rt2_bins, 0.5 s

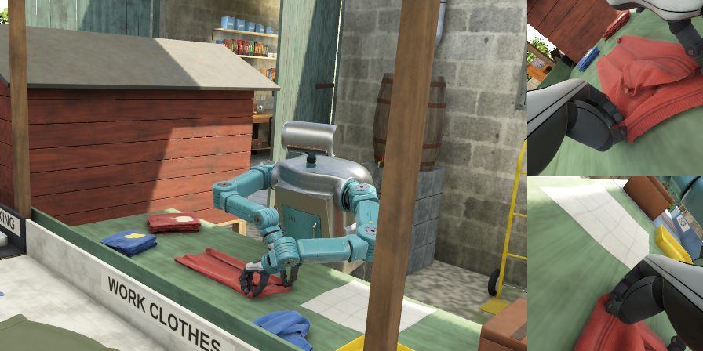R 441 203 16, 0 0 -100, 0 100 0, 0, tips 13 42 122, 17 54 125, 4 53 124. L 587 197 16, 1 -16 -99, -5 99 -16, 7, tips 16 -40 122, 21 -60 124, 4 -63 124. Base. Camera 1670 1322 718, -68 -70 -20, -72 69 6

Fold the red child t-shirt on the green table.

0 128 128 128 128 128 128 255 128 128 128 128 128 128 128 128 128 128 124 128 123 127 128 255 129 116 123 127 136 125 128 133 127 128 128 128
